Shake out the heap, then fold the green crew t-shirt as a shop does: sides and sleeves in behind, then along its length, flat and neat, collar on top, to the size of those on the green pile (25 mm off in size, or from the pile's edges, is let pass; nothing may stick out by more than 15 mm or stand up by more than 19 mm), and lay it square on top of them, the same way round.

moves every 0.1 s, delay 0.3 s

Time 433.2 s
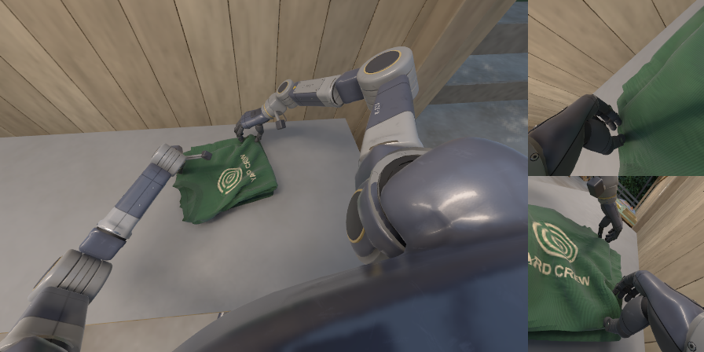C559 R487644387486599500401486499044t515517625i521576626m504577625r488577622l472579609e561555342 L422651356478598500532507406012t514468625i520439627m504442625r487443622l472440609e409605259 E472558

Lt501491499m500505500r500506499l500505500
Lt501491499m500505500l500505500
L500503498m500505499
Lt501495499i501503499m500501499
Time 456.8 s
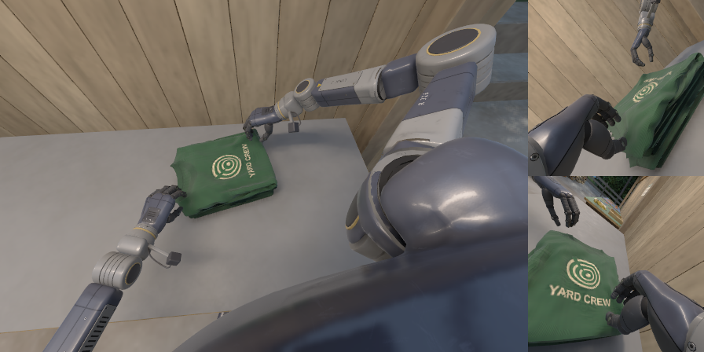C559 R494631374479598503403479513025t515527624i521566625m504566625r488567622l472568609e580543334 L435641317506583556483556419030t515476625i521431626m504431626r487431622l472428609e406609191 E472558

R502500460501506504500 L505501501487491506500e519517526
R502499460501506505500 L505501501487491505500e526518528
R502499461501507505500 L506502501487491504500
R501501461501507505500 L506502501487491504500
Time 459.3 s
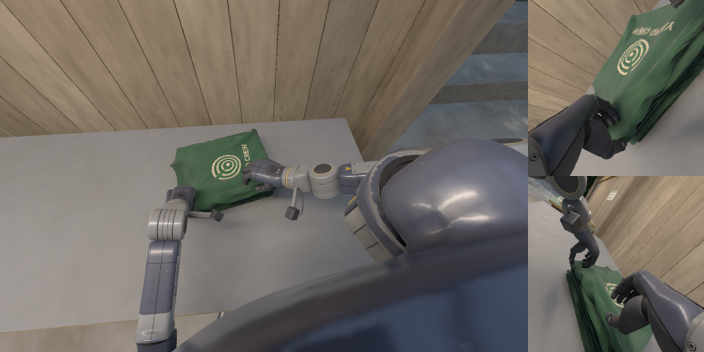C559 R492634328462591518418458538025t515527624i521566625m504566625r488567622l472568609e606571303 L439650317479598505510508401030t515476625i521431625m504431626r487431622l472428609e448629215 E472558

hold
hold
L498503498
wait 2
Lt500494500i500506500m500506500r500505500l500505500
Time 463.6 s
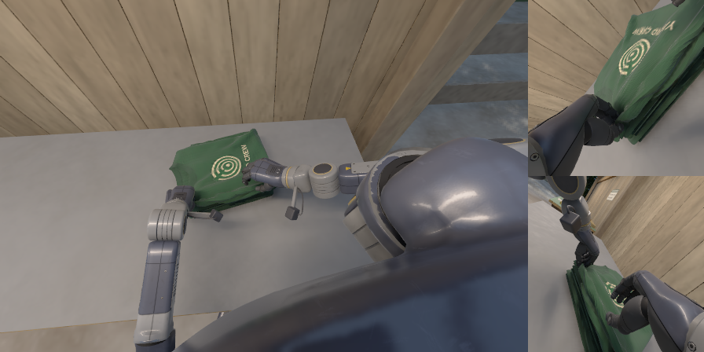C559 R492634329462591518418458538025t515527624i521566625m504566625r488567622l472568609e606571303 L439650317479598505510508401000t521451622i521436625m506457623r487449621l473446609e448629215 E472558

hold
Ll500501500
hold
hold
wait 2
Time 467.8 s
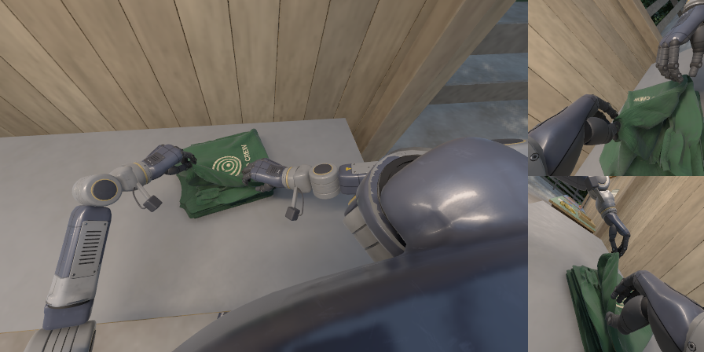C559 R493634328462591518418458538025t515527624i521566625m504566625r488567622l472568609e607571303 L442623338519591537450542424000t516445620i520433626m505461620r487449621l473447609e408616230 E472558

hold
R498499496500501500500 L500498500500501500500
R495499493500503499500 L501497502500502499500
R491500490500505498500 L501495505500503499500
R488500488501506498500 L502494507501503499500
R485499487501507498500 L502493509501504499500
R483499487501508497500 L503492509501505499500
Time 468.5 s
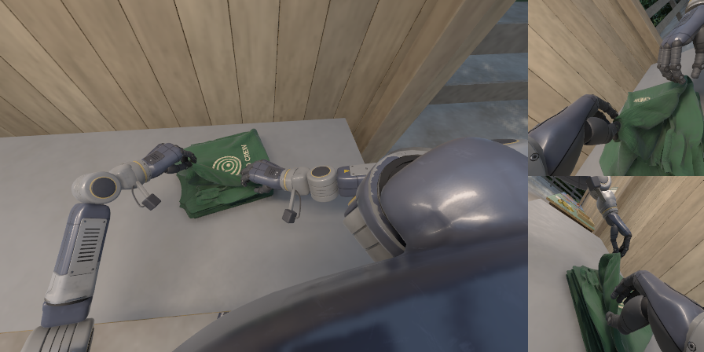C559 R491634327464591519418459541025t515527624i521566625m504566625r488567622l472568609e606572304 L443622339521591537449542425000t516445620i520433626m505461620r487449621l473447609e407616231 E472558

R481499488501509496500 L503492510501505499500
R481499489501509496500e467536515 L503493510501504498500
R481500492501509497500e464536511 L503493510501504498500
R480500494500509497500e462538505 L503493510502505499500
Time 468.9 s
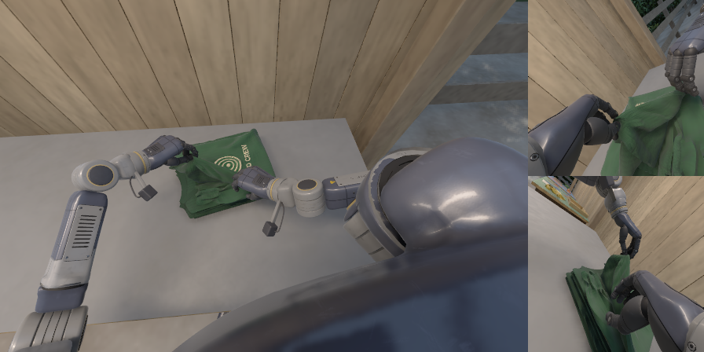C559 R484634322470592524422462549025t515527624i521566625m504566625r488567622l472568609e599582309 L444619343524590536445544429000t516445620i520433626m505461620r487449621l473447609e404612236 E472558

R479500496500509496500e459539498 L503494509501505499500
R479500497501509496500 L503494509501505498500
R478500499501508496500 L504494509501505498500
R477501501500508497500 L503494510501505499500
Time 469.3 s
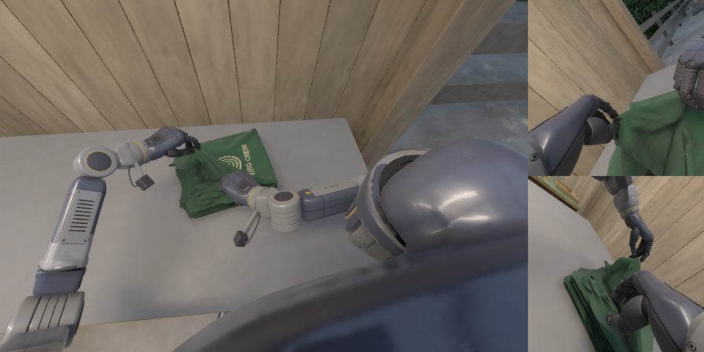C559 R476633319478594528428465560025t515527624i521566625m504566625r488567622l472568609e584599313 L445616348529589536441546434000t516445620i520433626m505461620r487449621l473447609e402609242 E472558

R476502502499509497500 L504495510501505499500
R475503503499509497500 L504495509500505499500
R475504505500509496500 L504495509500504499500
R476505506500508496500 L504496509501504499500
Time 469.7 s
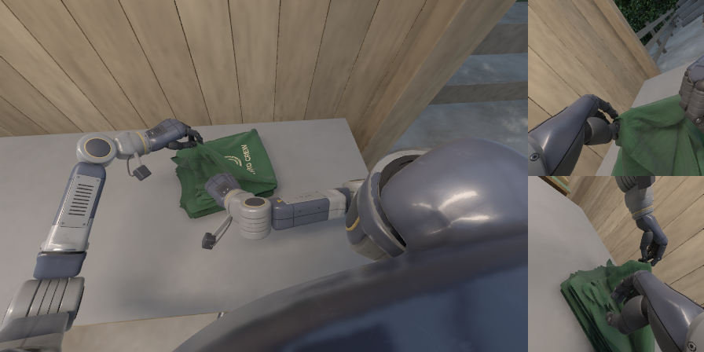C559 R466634319487595530434469569025t515527624i521566625m504566625r488567622l472568609e565614308 L447614353533588534437548439000t516444620i520433626m505461620r487449621l473447609e402605248 E472558

R477504506500507497500 L504497508501504499500
R479503507500506498500 L505497507500504499500
R483502506500505499500 L504497505500503499500
R489500504500504500500 L502498503501502500500
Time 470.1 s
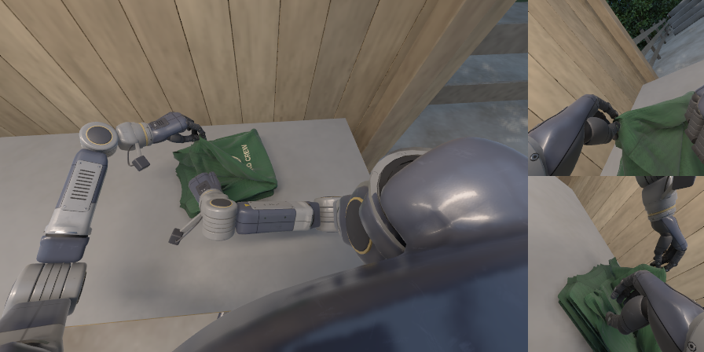C559 R456637321498596529442475577025t515527624i521566625m504566625r488567622l472568609e547623300 L449613357537587532433549444000t516444620i520433626m505461620r487449621l473447609e403602255 E472558

R495499501 L502499500
hold
L501499499
hold
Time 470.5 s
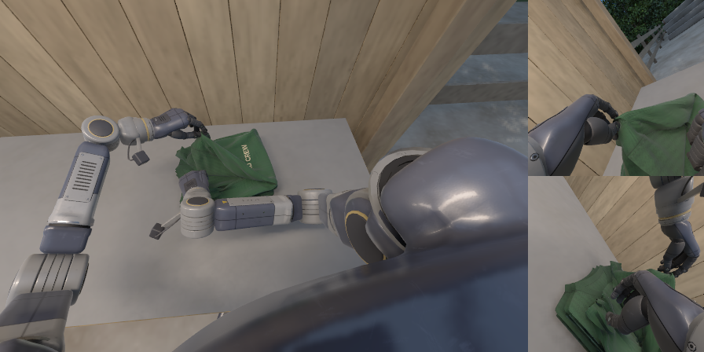C559 R449637324502596529447476581025t515527624i521566625m504566625r488567622l472568609e536620304 L450612359539587531432550447000t516444620i520433626m505461620r487449621l473447609e404600258 E472558

hold
hold
R501500500 L501499499
L502499499
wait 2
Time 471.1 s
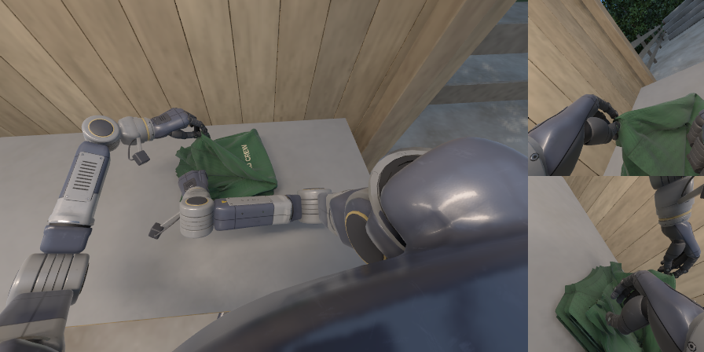C559 R449637324501596529447476581025t515527624i521566625m504566625r488567622l472568609e535620304 L450612360539587531432550447000t516444620i520433626m505461620r487449621l473447609e404600258 E472558

hold
hold
R500500501499500499500
R499501503498501499500
R497504505497502499500
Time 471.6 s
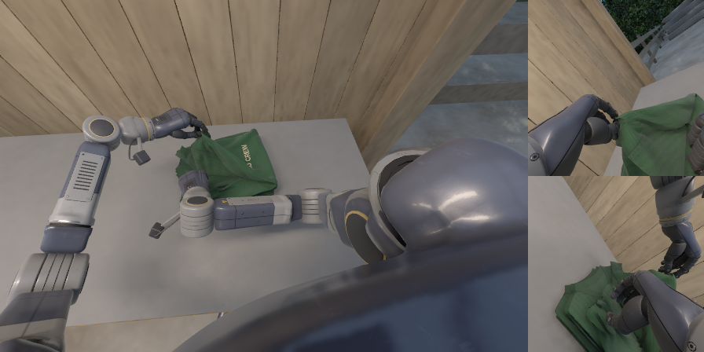C559 R449638324501596529447476581025t515527624i521566625m504566625r488567622l472568609e535620304 L450612360539587531432550447000t516444620i520433626m505461620r487449621l473447609e404600258 E472558

R496506506496502499500
R496507506495502499500
R497509505495503499500
R498512503497502499500
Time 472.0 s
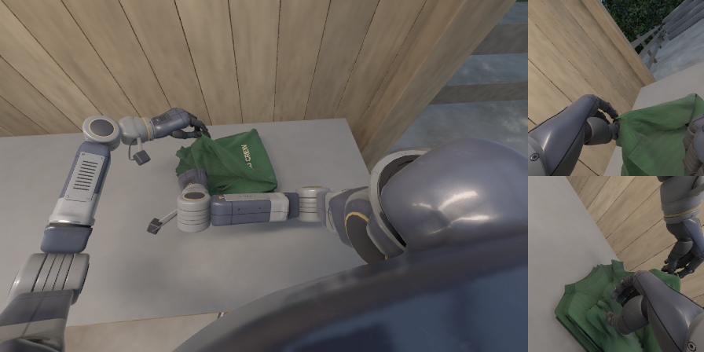C559 R448639326503597525448480583025t515527624i521566625m504566625r488567622l472568609e534620305 L450612360539587531432550447000t516444620i520433626m505461620r487449621l473447609e404600258 E472558

R498513502
R498511501499500500500
R499509501
hold
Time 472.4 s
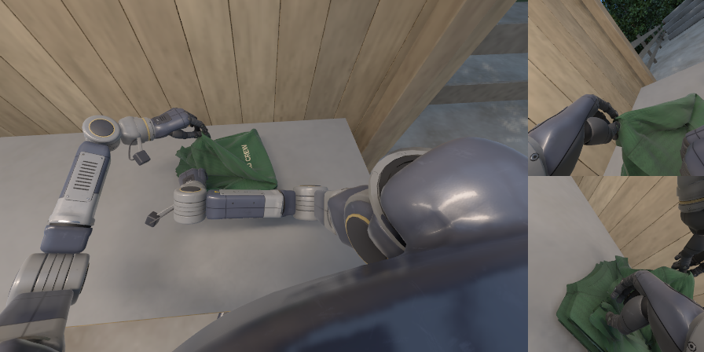C559 R447644328506598520450486586025t515527624i521566625m504566625r488567622l472568609e532619306 L450612360539587531432550447000t516444620i520433626m505461620r487449621l473447609e404600258 E472558

hold
R501500499
hold
hold
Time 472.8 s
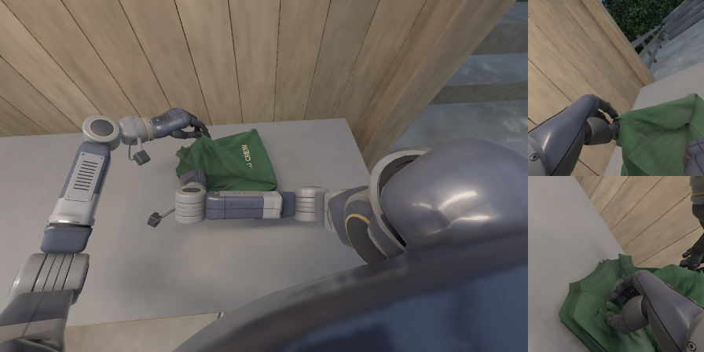C559 R446647328506598519450486586025t515527624i521566625m504566625r488567622l472568609e533619305 L450612360539587531432550447000t516444620i520433626m505461620r487449621l473447609e404600258 E472558

hold
R501500499t500504500i500496500m500495500r500495500l500495500
R502501500
Rt500504500i500496500m500495500r500495500l500495500
R501500499t500504500i500496500m500495500r500495500l500495500
Ri500496500m500495500r500495500l501495500
Rt500504500i500495500m500495500r500495500l501495500
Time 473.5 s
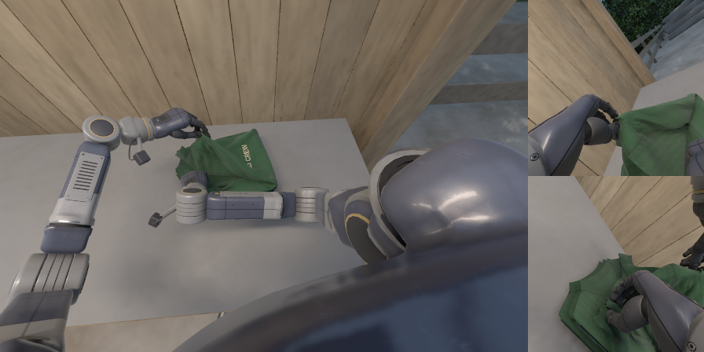C559 R446648329506598519450487586017t515530624i521563625m504562625r488563622l472564609e533620305 L450612360539587531432550447000t516444620i520433626m505461620r487449621l473447609e404600258 E472558

Rt500504500i500495500m500495500r500494500l500495500
Rt500504500i500495500m500495500r500494500l500495500
Rt500504500i500495500m500495500r500494500l500495500
Rt500505500i500495500m500494500r500494500l500495500
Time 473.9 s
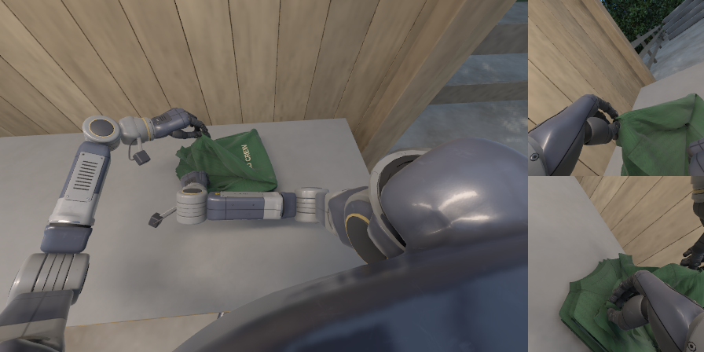C559 R446648328506598519450486586008t515534624i521558625m504556625r488557622l473558609e533620305 L450612360539587531432550447000t516444620i520433626m505461620r487449621l473447609e404600258 E472558

Rt500505500i500494499m500494499r500495500l500495500
Rt500506500i500494499m500495499
Rt501509497m500496498
Rt502525491i499487495m501491496
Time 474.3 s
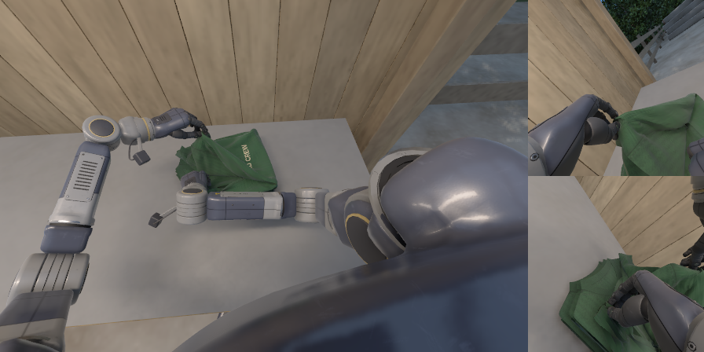C559 R446648328506598519450486586000t515537625i521553626m504551627r488549622l472551609e533620305 L450612360539587531432550447000t516444620i520433626m505461620r487449621l473447609e404600258 E472558

Rt504537481i498479490m501487493
Rt505541478i497477489m502486493
Rm500486492
Rm499486492
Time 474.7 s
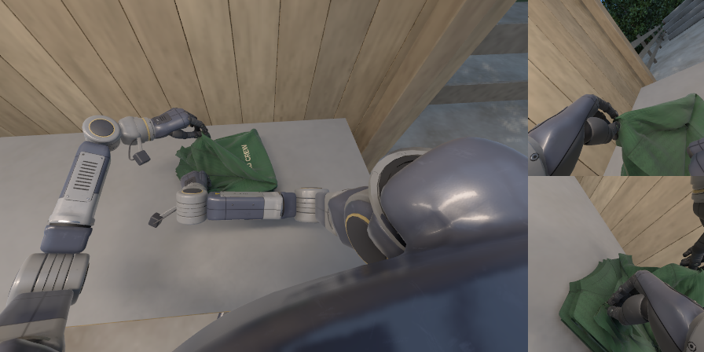C559 R446648328506598519450486586000t515538625i522551626m504550627r488547622l472549609e533620305 L450612360539587531432550447000t516444620i520433626m505461620r487449621l473447609e404600258 E472558

R501498499501500501500
R502495499i497475488
R503492498502500502500e502499503
R503488497504499503500
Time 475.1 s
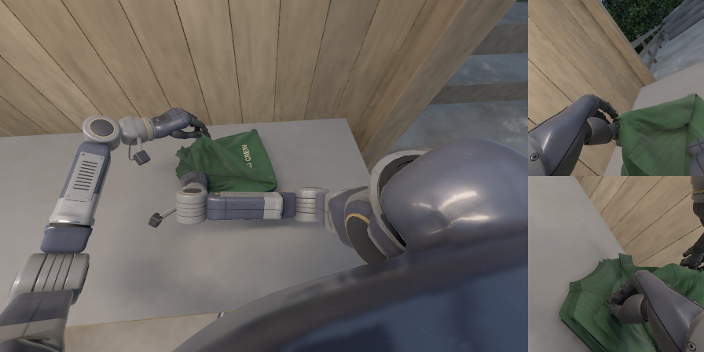C559 R446648328506598519450486586000t515542624i521553626m502548626r488547622l472549609e533620305 L450612360539587531432550447000t516444620i520433626m505461620r487449621l473447609e404600258 E472558

R504487496505498503500
R506487495505498503500
R506488495504498503500
R506489495504497504500
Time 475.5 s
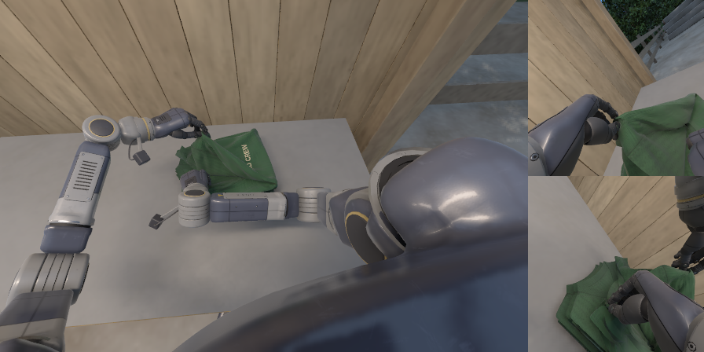C559 R447644328502597523450481585000t515542624i522553627m502548626r488547622l472549609e534620305 L450612360539587531432550447000t516444620i520433626m505461620r487449621l473447609e404600258 E472558

R507490495505497504500
R507491494505498504500
R507492494504498504500
R507494495504498503500
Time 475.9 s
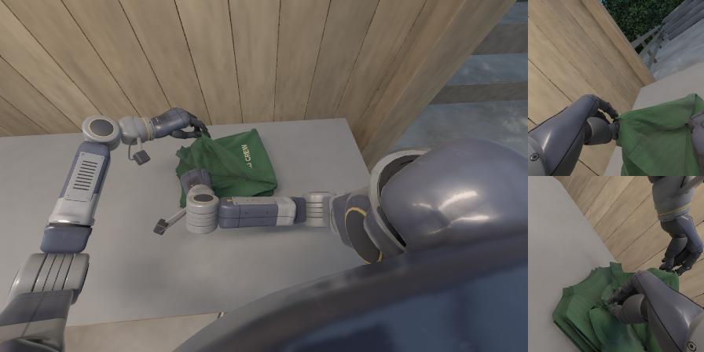C559 R449639326496595530448472581000t515542624i522553626m502548626r488547622l472549609e539621302 L450612360539587531432550447000t516444620i520433626m505461620r487449621l473447609e404600258 E472558

R506495496503498503500
R504496496502499503500
R503498497
R502499498501500500500
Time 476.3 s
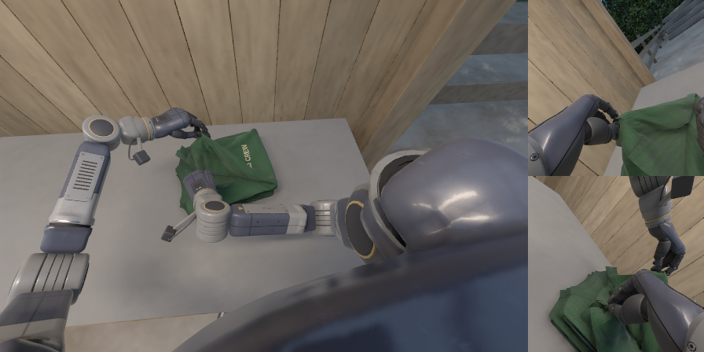C559 R452635324490593535447465577000t515542624i522553627m502548626r488547622l472549609e544624297 L450612360539587531432550447000t516444620i520433626m505461620r487449621l473447609e404600259 E472558

hold
R500500499
hold
hold
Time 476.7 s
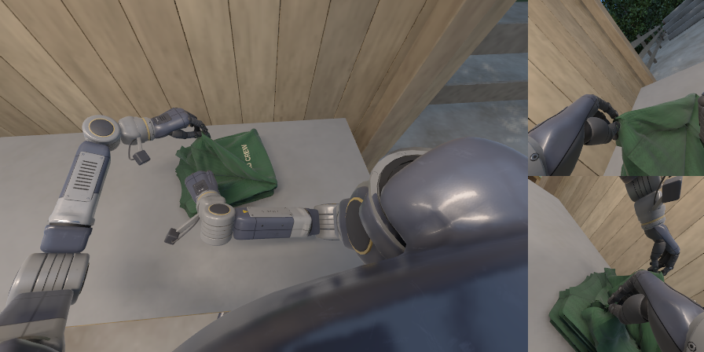C559 R453635324488592537447462576000t515542624i522553627m502548626r488547622l472549609e546625295 L450612360539587531432550447000t516444620i520433626m505461620r487449621l473447609e404600259 E472558

hold
R503499498501499501500
R504498497
R506497496502499502500
R508497494503498503500
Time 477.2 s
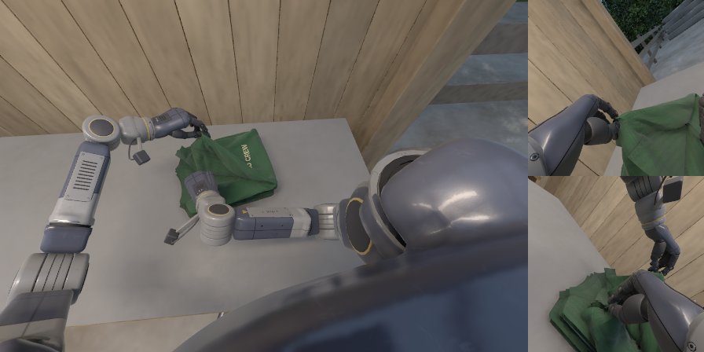C559 R452635324488592537447462576000t515542624i522553627m502548626r488547622l472549609e546624295 L450612360539587531432550447000t516444620i520433626m505461620r487449621l473447609e404600259 E472558

R508496494504498503500
R508496493504498503500
R508497493504498503500
R509497493504498503500
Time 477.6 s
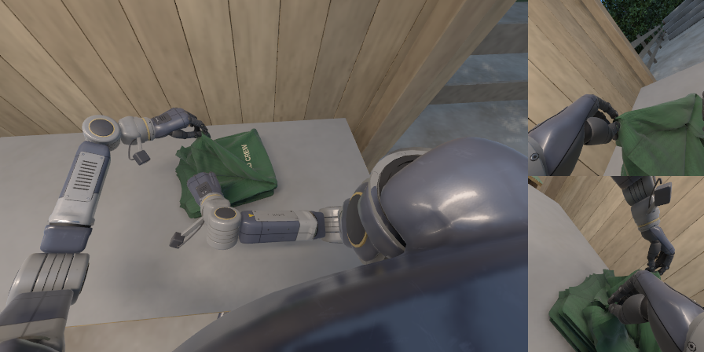C559 R454634322484591539447459574000t515542624i522553626m502548626r488547622l472549609e551625293 L450612360539587531432550447000t516444620i520433626m505461620r487449621l473447609e404600259 E472558

R509497493503498503500
R508497493503498502500
R506498494502499501500
R504498496502499501500
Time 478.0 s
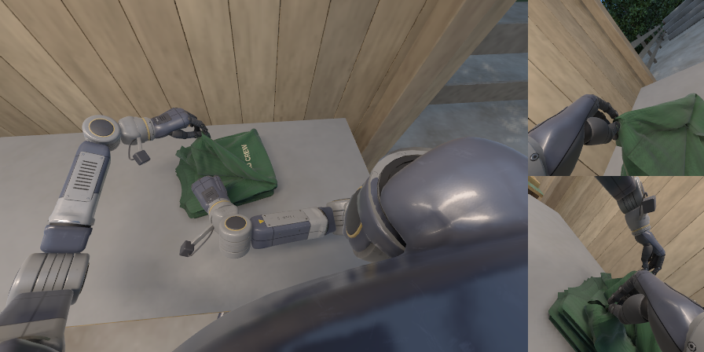C559 R458632320479587545447451569000t515542624i522553626m502548626r488547622l472549609e556622299 L450612360539587531432550447000t516444620i520433626m505461620r487449621l473447609e404600259 E472558

R502499498
hold
hold
hold
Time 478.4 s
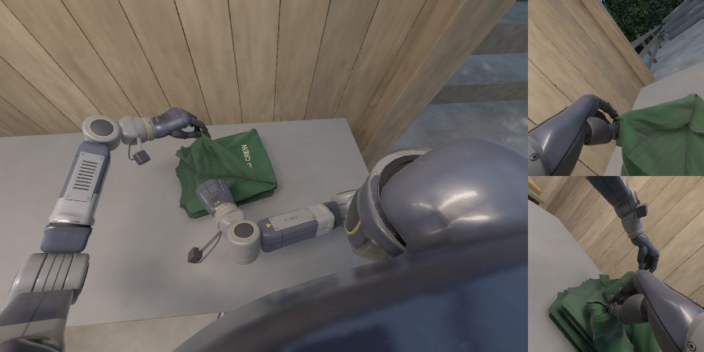C559 R460631318475585547447447566000t515542624i522553626m502548626r488547622l472549609e559619303 L450612360539587531432550447000t516444620i520433626m505461620r487449621l473447609e404600259 E472558

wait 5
R499500501
R496500503500501501500
R493501505501502501500
R491502507502503501500
R490503509502503501500
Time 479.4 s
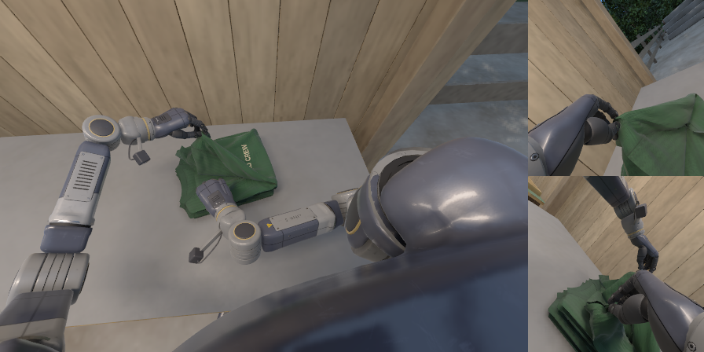C559 R460631318475584547446447566000t515542624i522553626m502548626r488547622l472549609e560619303 L450612360539587531432550447000t516444620i520433626m505461620r487449621l473447609e404600259 E472558

R490505509501503501500e493507486
R490505510501501501500e494506488
R490505510501500501500e494504493
R491506510
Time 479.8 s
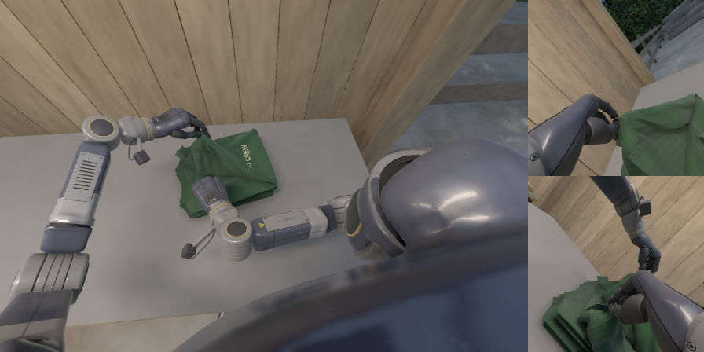C559 R456632322476583550450445567000t515542624i522553626m502548626r488547622l472549609e556622299 L450612360539587531432550447000t516444620i520433626m505461620r487449621l473447609e404600259 E472558

R491507510
R492508509
R493508508
R495506506
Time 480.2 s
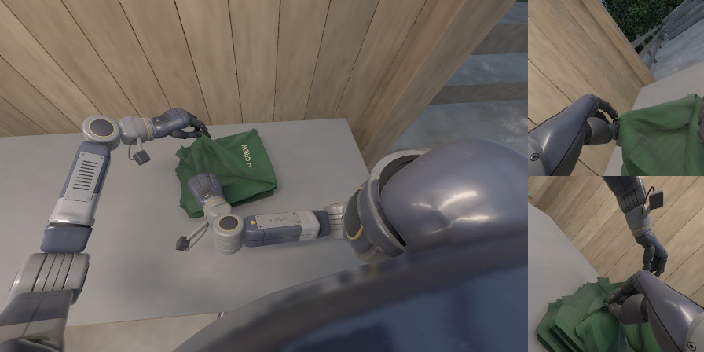C559 R451635326476583551451444567000t515542624i522553626m502548626r488547622l472549609e554624295 L450612360539587531432550447000t516444620i520433626m505461620r487449621l473447609e404600259 E472558

R497504504
hold
hold
hold
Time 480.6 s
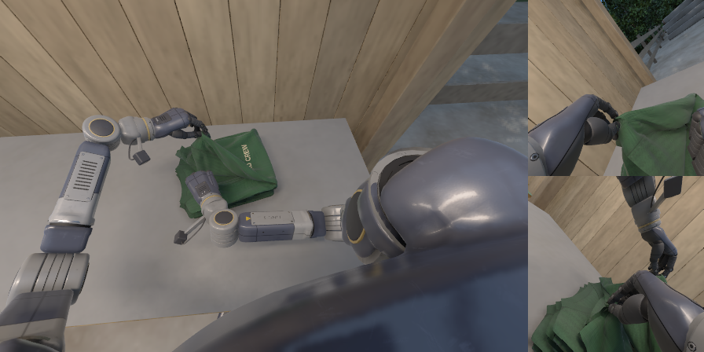C559 R448639330476583551451444567000t515542624i522553626m502548626r488547622l472549609e552624294 L450612360539587531432550447000t516444620i520433626m505461620r487449621l473447609e404600259 E472558

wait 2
R500501499499501499500
R499504498498501498500
R499506497497501497500
R499508498495502496500
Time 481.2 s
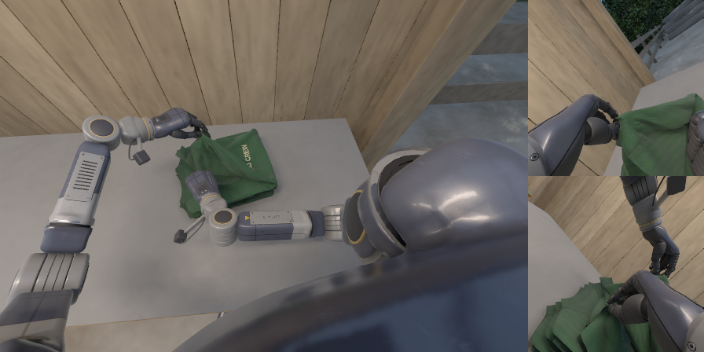C559 R448639331476583551451444567000t515542624i522553626m502548626r488547622l472549609e551624294 L450612360539587531432550447000t516444620i520433626m505461620r487449621l473447609e404600259 E472558

R499509497495502495500
R499509496495501495500
R499508496495501496500
R499507496495501496500
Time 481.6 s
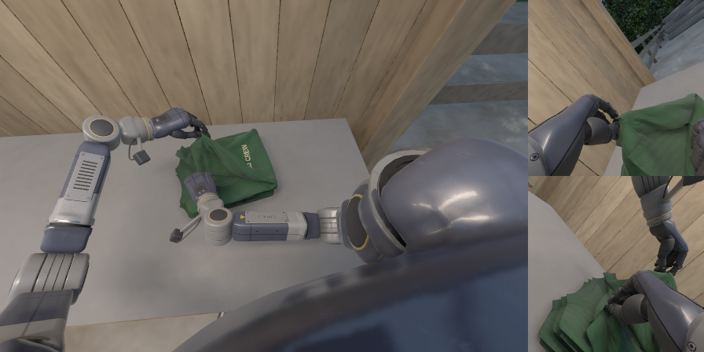C559 R447643330482587546450451572000t515542624i522553627m502548626r488547622l472549609e548625292 L450612360539587531432550447000t516444620i520433626m505461620r487449621l473447609e404600259 E472558

R500506497496500496500
R500503497497500497500
R501501498
hold
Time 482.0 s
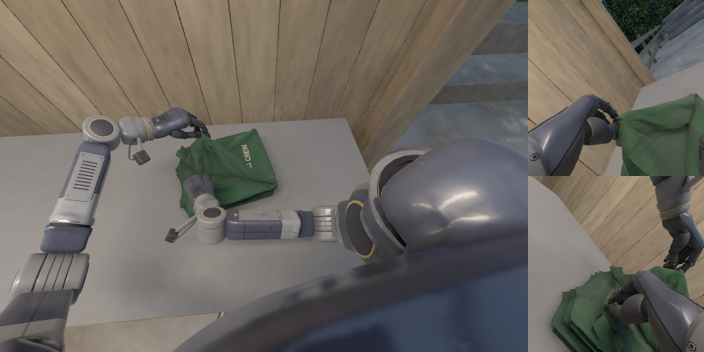C559 R447646328488591540448460576000t515543624i522553627m502548626r488547622l472549609e545625294 L450612360539587531432550447000t516444620i520433626m505461620r487449621l473447609e404600259 E472558

hold
hold
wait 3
R501500500t505534481i497477489m503490493r500501500l500501500
Rt503519491i498490496m502498497r499507500l499506501
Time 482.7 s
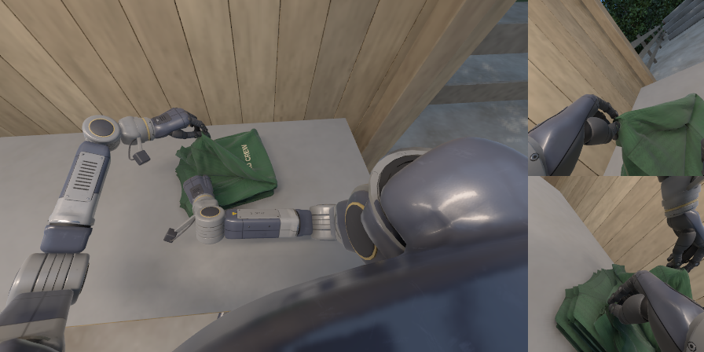C559 R447647328490592538447463577000t515543624i522553627m502548626r488547622l472549609e544625295 L450612360539587531432550447000t516444620i520433626m505461620r487449621l473447609e404600259 E472558

R501499500t501498498i499503498m502512501r499516502l499513501
R500497499t500486501i499509499m502514500r499513501l500514500
R500496499t500483501i499510498m501514499r501508499
R501495499t500487502m501508499r501505498l501506499
R502492499t500496501i500503500m500503500
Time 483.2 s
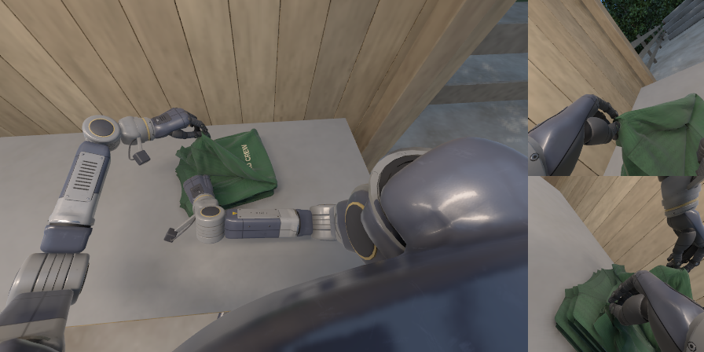C559 R447647328490592538447463577000t515543622i521557626m503555626r487558623l471558610e544625295 L450612360539587531432550447000t516444620i520433626m505461620r487449621l473447609e404600259 E472558

R503488499500499501500
R505484496501498502500t500501500m500499500l500501500
R508482493502498504500i500499500e510502493
R513482488504496505500e519500496
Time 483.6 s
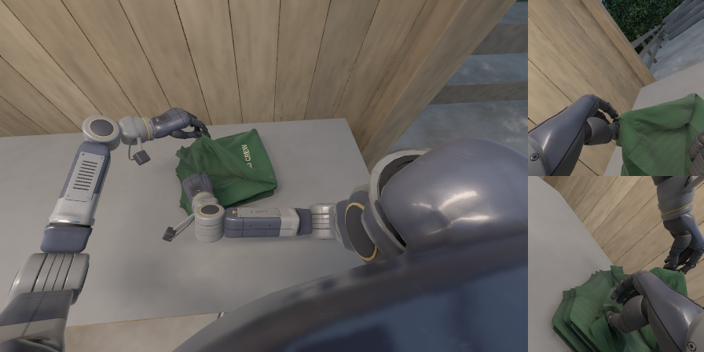C559 R447644328490592538447463576022t515528625i521565625m504565625r488564621l472566609e543625295 L450612360539587531432550447000t516444620i520433626m505461620r487449621l473447609e404600258 E472558

R518483483504494505500e527495506
R522487479504493506500e532484527
R526492477504492505500e534475541
R525498481502492504500
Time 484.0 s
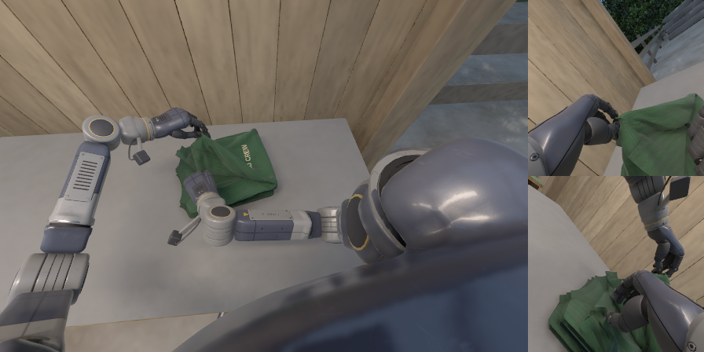C559 R451636324482590541446456572020t515529624i521564625m504565625r488565621l472567609e548625293 L450612360539587531432550447000t516444620i520433626m505461620r487449621l473447609e404600259 E472558

R519500485500494503500
R511500490500496502500
hold
hold
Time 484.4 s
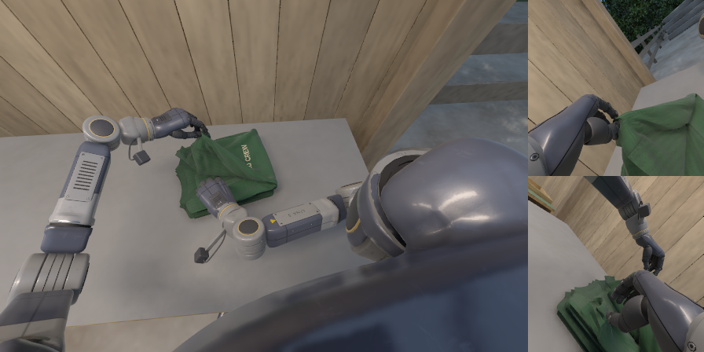C559 R460634316470586542442449563020t515529624i521564625m504565625r488565621l472567609e562616306 L450612360539587531432550447000t516444620i520433626m505461620r487449621l473447609e404600258 E472558

hold
R496500503499502498500
R491500507498504496500
R485499511496507494500
